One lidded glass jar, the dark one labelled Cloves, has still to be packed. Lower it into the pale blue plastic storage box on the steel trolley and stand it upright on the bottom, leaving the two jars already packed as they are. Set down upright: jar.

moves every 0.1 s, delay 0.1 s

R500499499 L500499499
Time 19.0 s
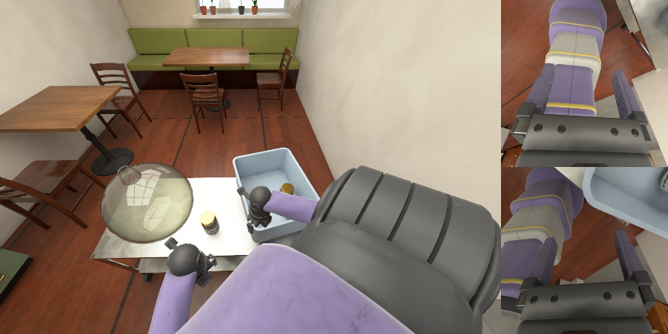C550 R506651304500600500569500572068e552585277 L464648265500600500569500572068e464594209

R495498500502499502500
R488496503504498505500
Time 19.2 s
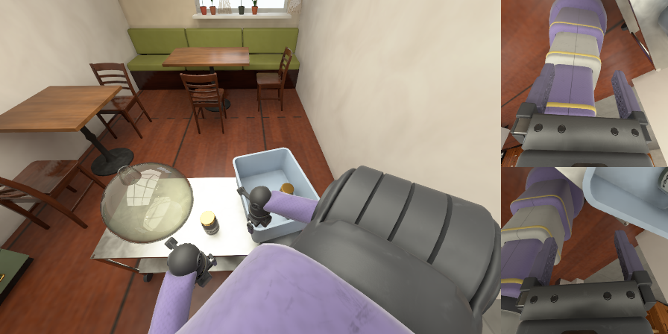C550 R506651304500600500569500572068e552585277 L464648265500600500569500572068e464594209

R480493506506497508500 L500500498
R474491509508495511500
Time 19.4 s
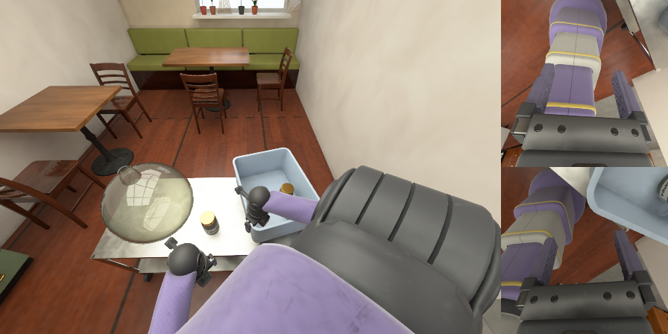C550 R502650305495600504568501574068e551585277 L464648265500600500569500572068e464594209

R471490511509495513500
R469489511509495514500
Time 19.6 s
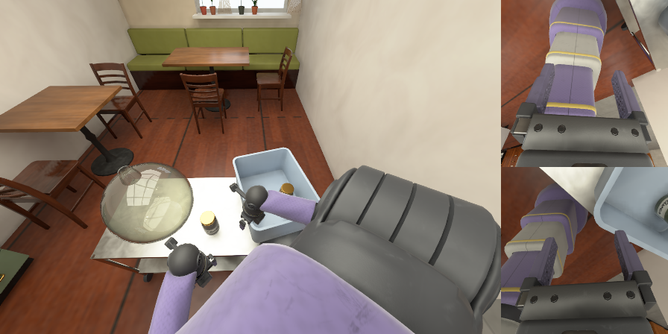C550 R496648308486599510564502576068e550586277 L464648265500600500569500572068e464594209

R469488511509494514500
R469488510510494513500
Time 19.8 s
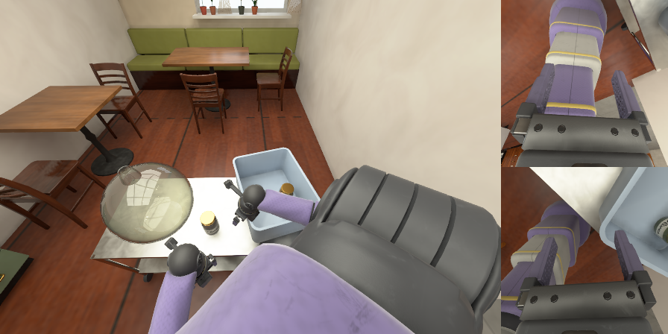C550 R489646310475596515561503579068e549586277 L464648265500600500569500572068e464594209

R469489510510495513500
R469489510509495514500
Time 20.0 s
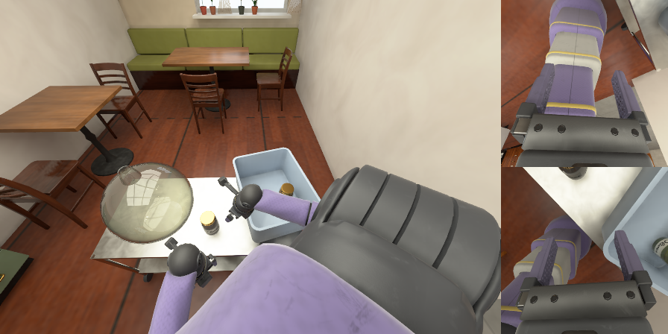C550 R482643313465591521557503582068e547587277 L464648265500600500569500572068e464594209

R469488510509495514500
R470487510510494514500
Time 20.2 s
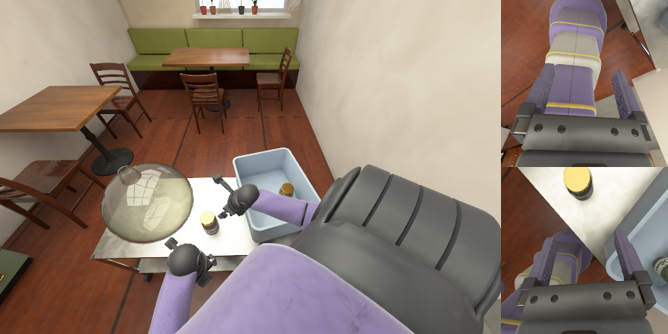C550 R475641316455586525554503584068e545588278 L464648265500600500569500572068e464594209

R471488510510494513500
R471489509509495513500
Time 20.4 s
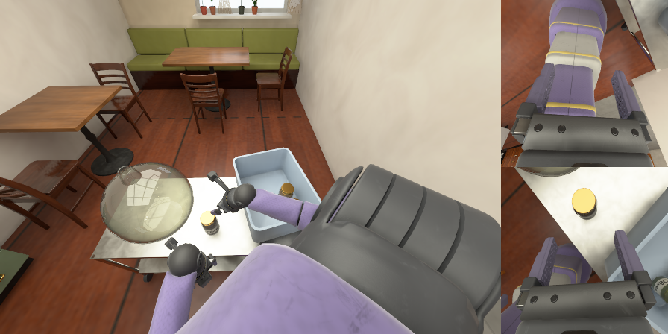C550 R469639318445579529550502587068e543588278 L464648265500600500569500572068e464594209

R475490508508496511500
R481491506506497508500
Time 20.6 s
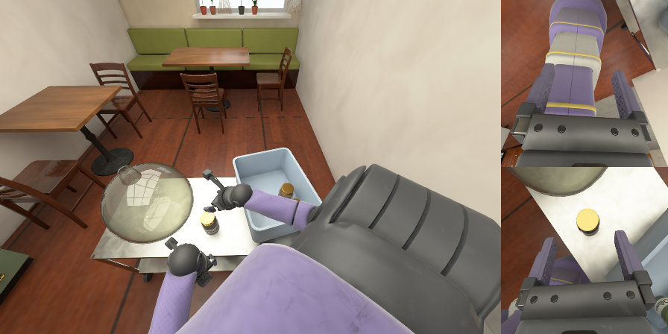C550 R462637321437571532546501589068e541589279 L464648265500600500569500572068e464594209

R489494502503498505500
hold
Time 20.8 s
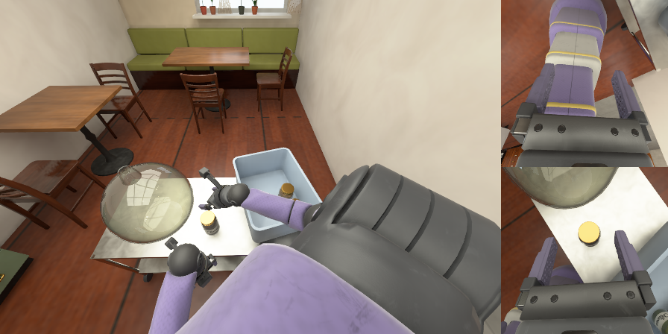C550 R459635322433567533544500590068e538589279 L464648265500600500569500572068e464594209

R500499499501500501500
hold
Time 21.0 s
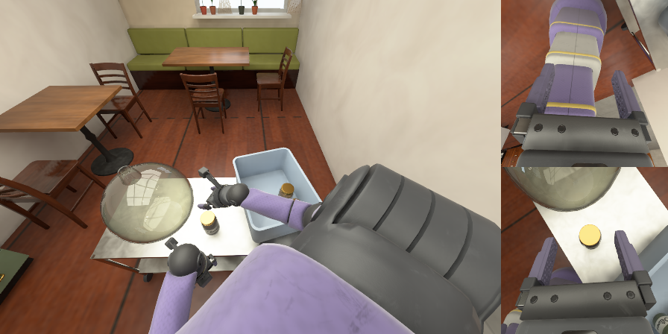C550 R459635322432566533544500590068e538589280 L464648265500600500569500572068e464594209

R500499498500500500500
R500501498 L500501499
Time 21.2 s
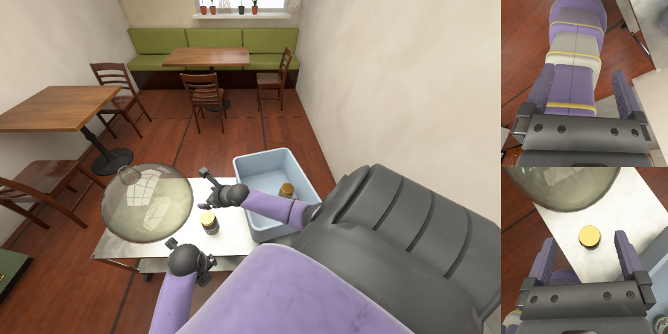C550 R458635322432565534544500590068e538589279 L464648265500600500569500572068e464594209

R500505498e499505502 L500505499e499505501
R501511498e500512502 L500510499e499512501
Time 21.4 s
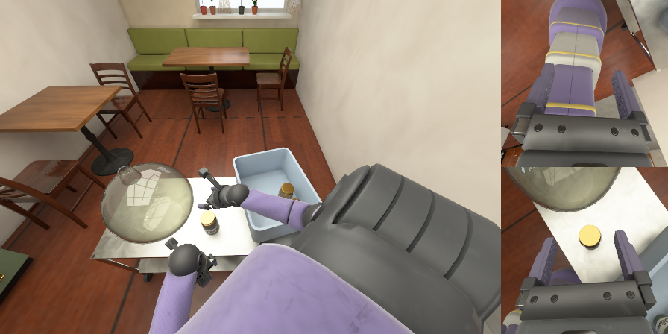C550 R458635322432565533544500590068e538589280 L464648265500600500569500572068e464594209

R501516499e500517503 L500516498e499518501
R500520499e498519503 L500521498e500520501
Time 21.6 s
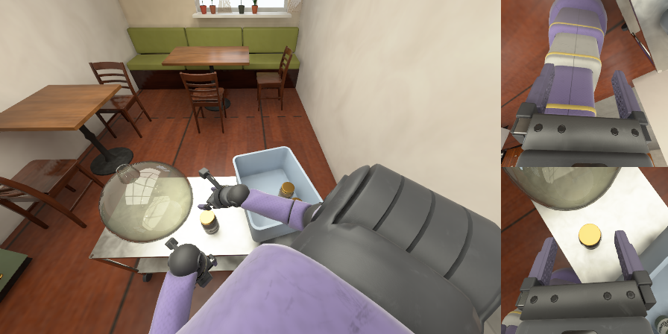C550 R459635322432566533544500590068e538588280 L464648265500600500569500572068e464593209

R500525498e497520502 L500525499e500520502
R500524498e497520501 L500524499e500520502
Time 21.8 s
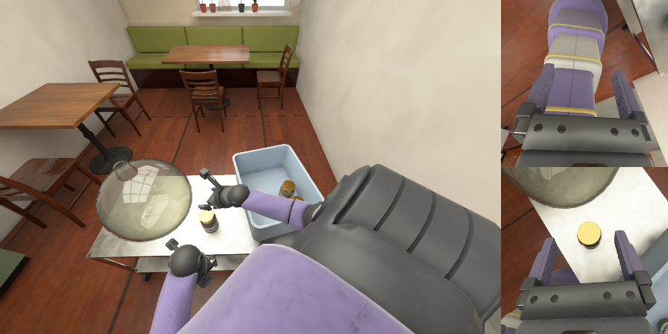C550 R459636322432566533544500590068e538588280 L465649265500600500569500572068e464593209

R500520499e498520502 L500521498e499520501
R500519499e499520502 L500519498e499520501
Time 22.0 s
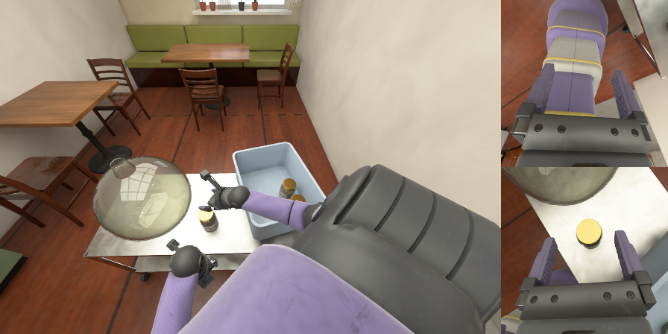C550 R459637321432566533544500590068e538588280 L465650264500600500569500572068e465593209

R500518498e499520502 L500518499e499520502
R500518498e499520502 L500519499e500520502
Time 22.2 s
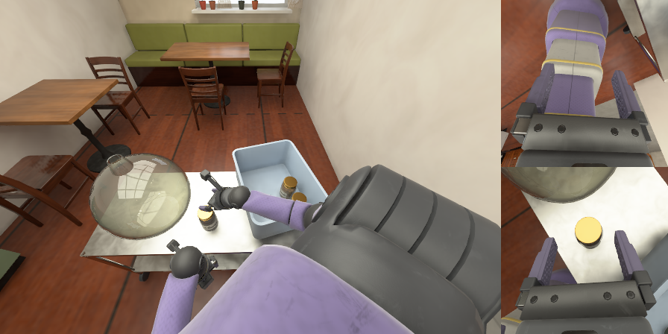C550 R459637321432566533544500590068e539589280 L465650264500600500569500572068e465594208

R500520498e499520502 L500520499e500520502
R500519499e499520502 L500519498e499520501
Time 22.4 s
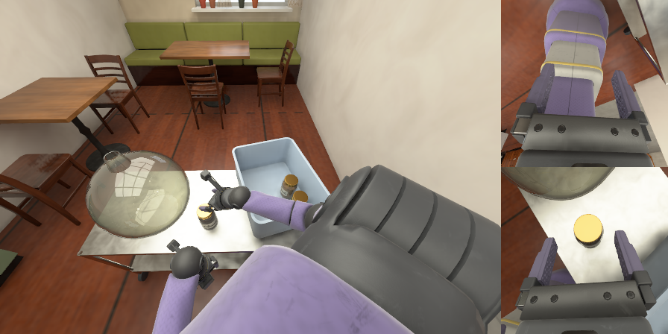C550 R460637321432566533544500590068e539588279 L465650264500600500569500572068e465593208

R500518499e499520502 L500519498e499520501
R500519499e499520502 L500519499e499520502
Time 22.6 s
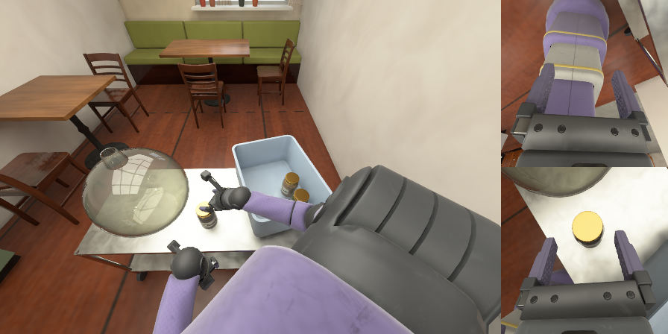C550 R460637321432566533544500590068e539588279 L466650263500600500569500572068e465594208

R500519498e499520502 L500519499e499520502
R500518498e499520501 L500518499e499520501
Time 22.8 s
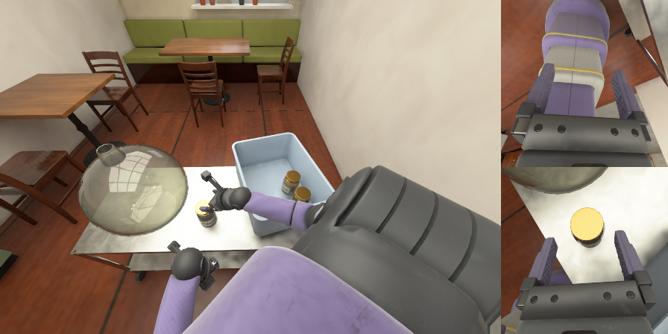C550 R460637320432566533544500590068e540588279 L466650263500600500569500572068e465594207

R501519499e499520501 L500519499e499520501
R501519499e499520502 L500519499e499520501
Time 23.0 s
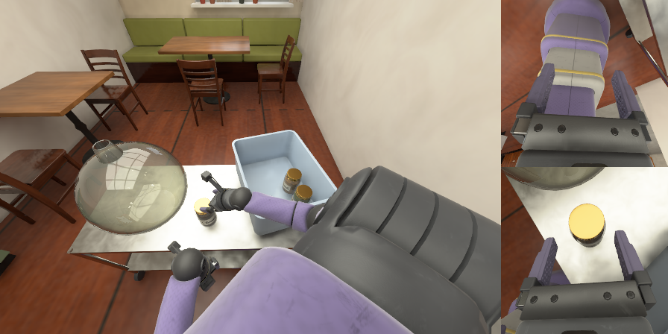C550 R460637320432566533544500590068e540588279 L466649263500600500569500572068e466594207

R500518499e499520502 L500519499e499520501
R500518499e499520502 L500519499e499520501
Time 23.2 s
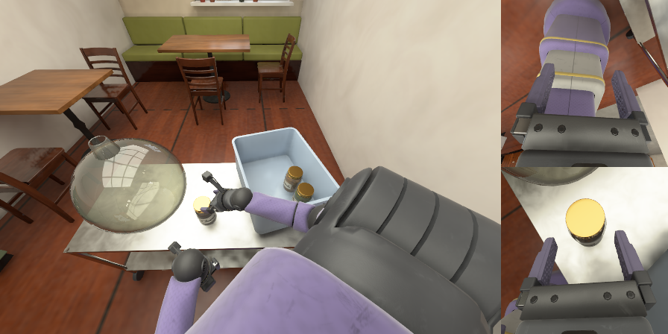C550 R461637320432566533544500590068e541588279 L467649263500600500569500572068e466594207

R500516499e500519503 L500516499e499521501
R500510499e501517503 L500511499e499519500
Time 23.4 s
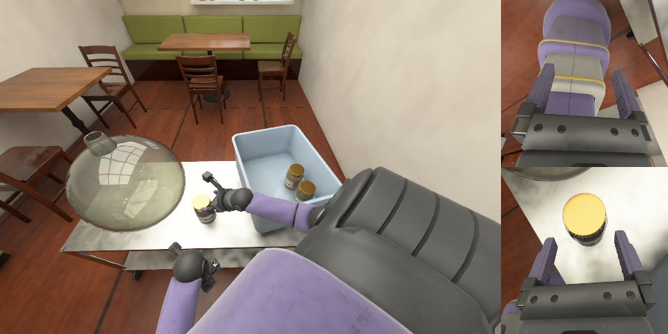C550 R461636319432566533544500590068e541588278 L467649262500600500569500572068e466594206

R500505498e500510502 L500506499e499511501
R500501498e499503501
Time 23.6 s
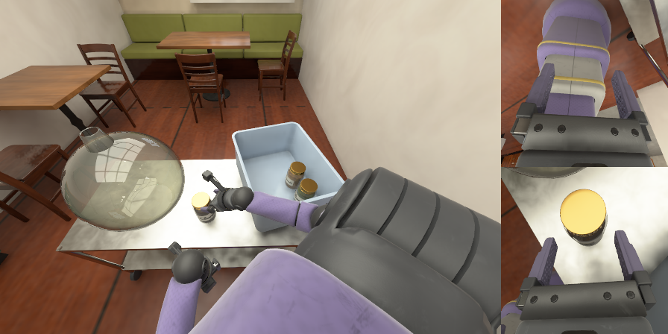C550 R462634319432566533544500590068e542588279 L467647262500600500569500572068e466594206

hold
hold
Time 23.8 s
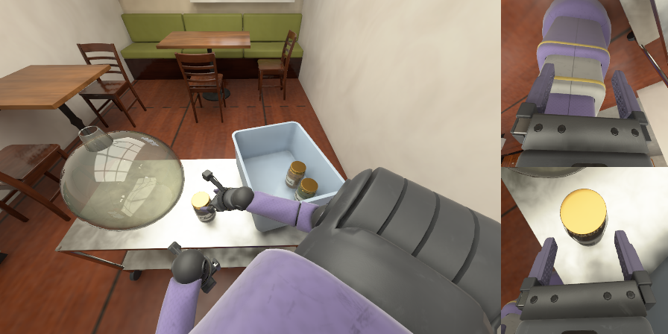C550 R462634319432565533544500590068e542589279 L467647262500600500569500572068e466595206

hold
R492506502
R485513505
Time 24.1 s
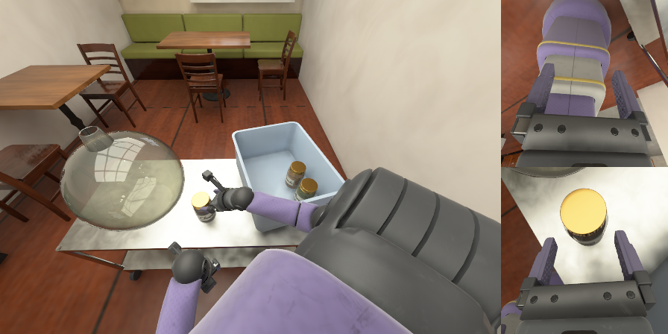C550 R462635319432565533544500590068e542589279 L467648262500600500569500572068e466595206

R482517507
R482517507
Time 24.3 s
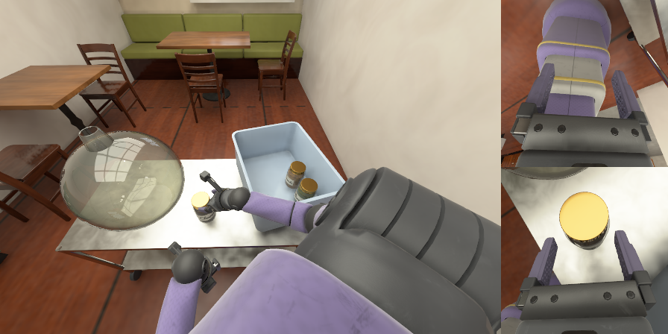C550 R458638320432565533544500590068e538589280 L467648262500600500569500572068e466595206

R485513506
R488508505
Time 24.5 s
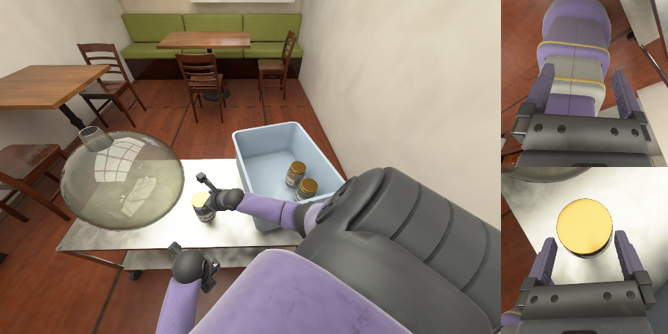C550 R454642322432565533544500590068e532590281 L467648262500600500569500572068e466595206

R490503503
R492500502
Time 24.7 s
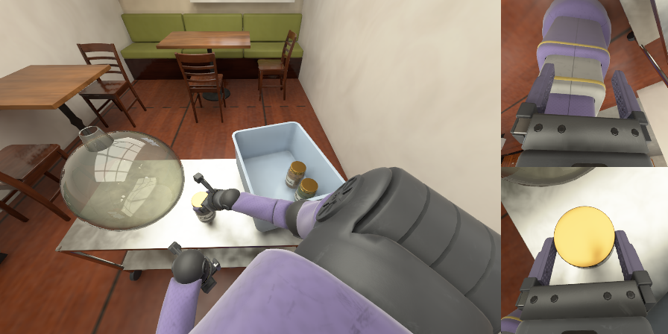C550 R451644324432565533544500590068e528589282 L468648262500600500569500572068e467595206

R495500501
R496500501
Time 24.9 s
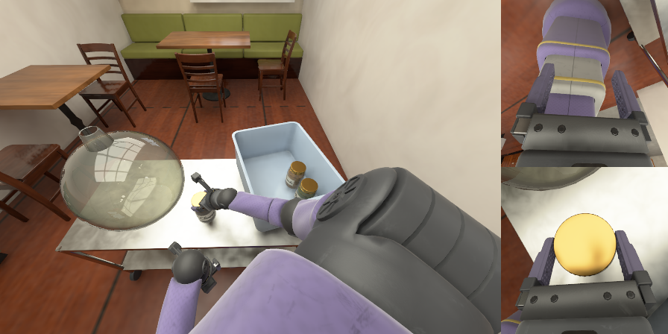C550 R450644325432565533544500590068e526589283 L468648262500600500569500572068e467595206

hold
hold
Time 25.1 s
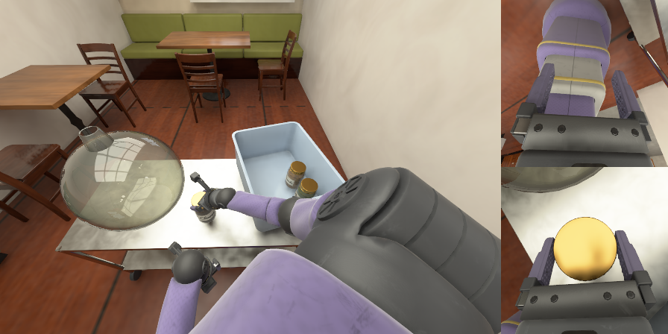C550 R449644325432565533544500590068e524589283 L468648262500600500569500572068e467595206

hold
R501499498500500500460
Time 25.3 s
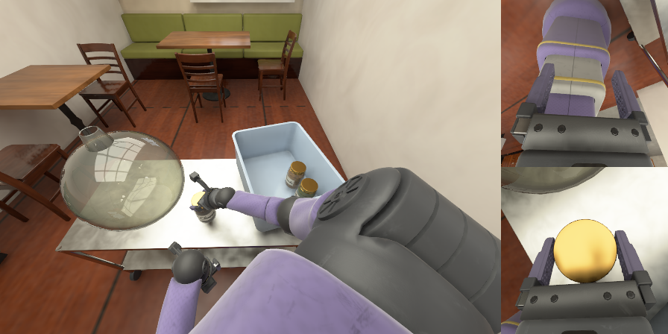C550 R448644325432565533544500590068e524588283 L468648262500600500569500572068e467595206

R500499498500500500460
R500499498500500500460
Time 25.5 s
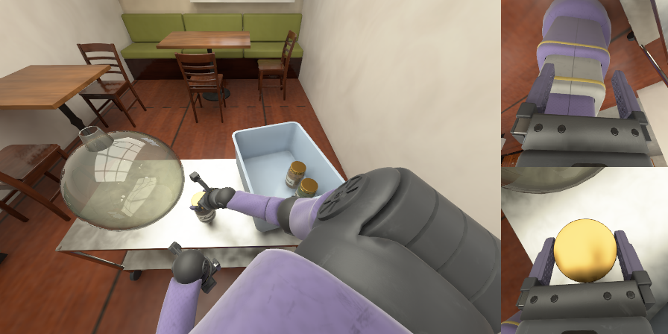C550 R449644325432565533544500590067e524589283 L468648262500600500569500572068e467595206

hold
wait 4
R504489502
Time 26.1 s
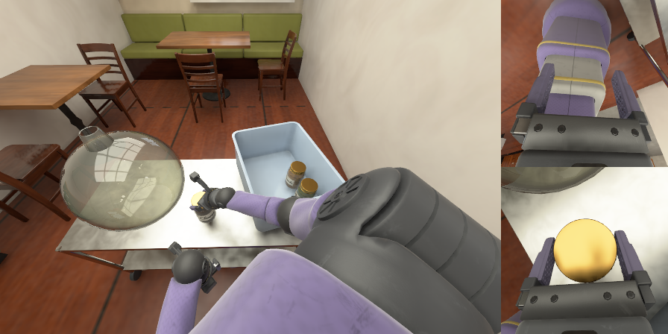C550 R448644325432566533544500590067e524589283 L468648262500600500569500572068e466595206

R508478505
R512464509501499501500
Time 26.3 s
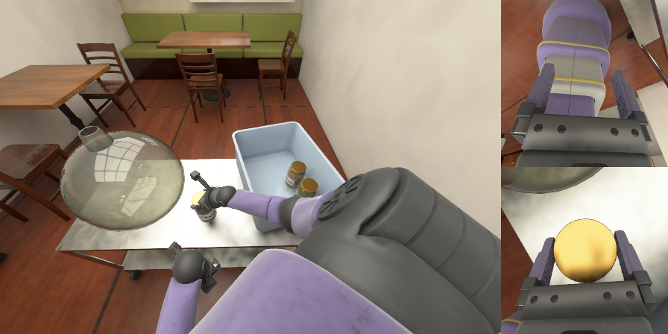C550 R450642326433566533544500590067e526588283 L468648262500600500569500572068e467595205

R516453511 L501499498
R517447511501499501500
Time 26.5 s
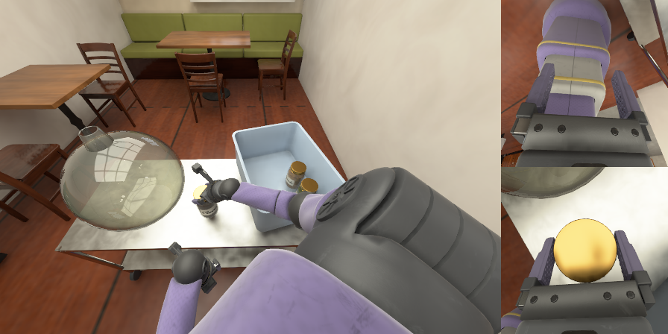C550 R453634328432566532543500590067e531587285 L468648262500600500569500572068e467595205

R517446511501499501500
R518447510501499501500
